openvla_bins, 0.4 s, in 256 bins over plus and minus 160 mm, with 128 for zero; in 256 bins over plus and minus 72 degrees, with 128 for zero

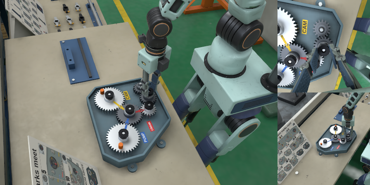R 39 -16 980, -7 65 76, 71 -50 49, 32. Base. Camera 828, 7 -65 -75

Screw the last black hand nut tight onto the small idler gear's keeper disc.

128 128 128 128 128 128 34 128 128 128
